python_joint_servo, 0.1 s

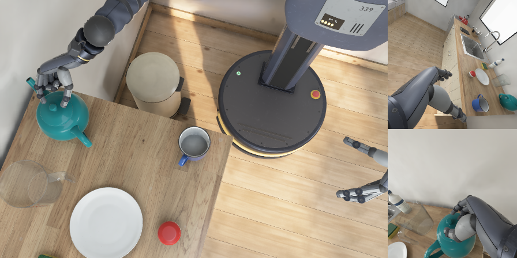R joints -18 52 39 107 27 -60 97, 480 -644 1071, 79 7 -61, 9 -100 0, 23, tips 15 20 124, 15 73 125, 7 43 72, -10 40 63, -21 39 58. L joints 40 39 -21 133 61 -81 99, 466 73 1179, 1 -88 -47, -95 -17 28, 96, tips 15 12 123, 21 -106 124, 4 -106 125, -13 -107 122, -28 -104 102. Torso joints 758. Camera 672 -219 1990, -23 -6 -97, -28 96 1
right.servo_j([-0.321, 0.907, 0.679, 1.868, 0.475, -1.039, 1.700])
right.gripper.move(0.023)
right.move_thumb(0.015, 0.020, 0.124)
right.move_index(0.015, 0.073, 0.125)
right.move_middle(0.007, 0.043, 0.072)
right.move_ring(-0.010, 0.040, 0.063)
right.move_little(-0.021, 0.039, 0.058)
left.servo_j([0.691, 0.675, -0.367, 2.326, 1.068, -1.413, 1.735])
left.gripper.move(0.096)
left.move_thumb(0.015, 0.012, 0.123)
left.move_index(0.021, -0.106, 0.124)
left.move_middle(0.004, -0.106, 0.125)
left.move_ring(-0.013, -0.107, 0.122)
left.move_little(-0.028, -0.104, 0.102)
torso.move(0.758)

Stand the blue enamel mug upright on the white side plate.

right.servo_j([-0.323, 0.881, 0.675, 2.024, 0.412, -1.185, 1.778])
right.gripper.move(0.053)
right.move_thumb(0.015, -0.003, 0.124)
right.move_index(0.015, 0.096, 0.125)
right.move_middle(0.007, 0.043, 0.073)
right.move_ring(-0.010, 0.040, 0.065)
right.move_little(-0.021, 0.039, 0.059)
left.servo_j([0.691, 0.675, -0.367, 2.325, 1.069, -1.413, 1.734])
